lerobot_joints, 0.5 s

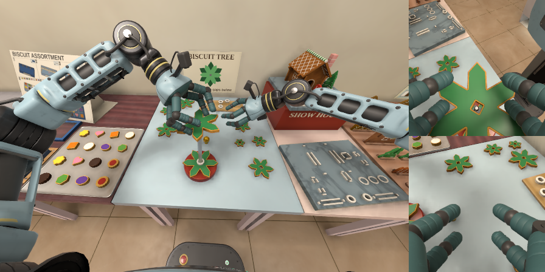R joints 103 52 -105 99 -51 38 -130, 553 -69 130, 28 75 -60, 94 -34 1, 35, tips 19 -26 131, 19 25 131, -19 26 131, -19 -26 131. L joints 91 41 -68 97 -43 83 -145, 392 21 239, -38 -69 -62, -88 48 0, 49, tips 19 33 119, 19 -32 122, -19 -39 122, -19 40 123. Torso joints 581. Base. Head 3 47. Camera 133 4 461, 68 4 -73, 5 -100 0
{"right_j1.pos": 103.5, "right_j2.pos": 51.6, "right_j3.pos": -104.5, "right_j4.pos": 99.1, "right_j5.pos": -51.4, "right_j6.pos": 38.3, "right_j7.pos": -130.3, "right_grip.pos": 31, "right_thumb_x.pos": 18.6, "right_thumb_y.pos": -25.6, "right_thumb_z.pos": 130.8, "right_index_x.pos": 18.6, "right_index_y.pos": 25.4, "right_index_z.pos": 130.9, "right_middle_x.pos": -18.6, "right_middle_y.pos": 25.7, "right_middle_z.pos": 130.9, "right_ring_x.pos": -18.6, "right_ring_y.pos": -25.7, "right_ring_z.pos": 130.7, "left_j1.pos": 90.7, "left_j2.pos": 40.7, "left_j3.pos": -68.4, "left_j4.pos": 97.0, "left_j5.pos": -42.7, "left_j6.pos": 83.1, "left_j7.pos": -145.5, "left_grip.pos": 43, "left_thumb_x.pos": 18.6, "left_thumb_y.pos": 32.8, "left_thumb_z.pos": 119.1, "left_index_x.pos": 18.6, "left_index_y.pos": -31.9, "left_index_z.pos": 121.9, "left_middle_x.pos": -18.6, "left_middle_y.pos": -39.0, "left_middle_z.pos": 121.9, "left_ring_x.pos": -18.6, "left_ring_y.pos": 40.1, "left_ring_z.pos": 123.2, "t1.pos": 581.1, "forward.pos": 0.0, "left.pos": 0.0, "turn_left.pos": 0.0, "pan.pos": 3.0, "tilt.pos": 47.0}

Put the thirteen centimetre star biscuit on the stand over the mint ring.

{"right_j1.pos": 104.2, "right_j2.pos": 51.5, "right_j3.pos": -105.4, "right_j4.pos": 99.2, "right_j5.pos": -50.8, "right_j6.pos": 38.0, "right_j7.pos": -130.7, "right_grip.pos": 31, "right_thumb_x.pos": 18.6, "right_thumb_y.pos": -25.7, "right_thumb_z.pos": 130.8, "right_index_x.pos": 18.6, "right_index_y.pos": 25.5, "right_index_z.pos": 130.9, "right_middle_x.pos": -18.6, "right_middle_y.pos": 25.6, "right_middle_z.pos": 131.0, "right_ring_x.pos": -18.6, "right_ring_y.pos": -24.8, "right_ring_z.pos": 130.1, "left_j1.pos": 89.7, "left_j2.pos": 41.2, "left_j3.pos": -71.2, "left_j4.pos": 98.8, "left_j5.pos": -44.7, "left_j6.pos": 81.5, "left_j7.pos": -147.2, "left_grip.pos": 43, "left_thumb_x.pos": 18.6, "left_thumb_y.pos": 32.8, "left_thumb_z.pos": 119.0, "left_index_x.pos": 18.6, "left_index_y.pos": -32.0, "left_index_z.pos": 121.8, "left_middle_x.pos": -18.6, "left_middle_y.pos": -30.5, "left_middle_z.pos": 121.0, "left_ring_x.pos": -18.6, "left_ring_y.pos": 31.2, "left_ring_z.pos": 122.1, "t1.pos": 581.1, "forward.pos": 0.1, "left.pos": -0.1, "turn_left.pos": 0.0, "pan.pos": 3.1, "tilt.pos": 47.0}
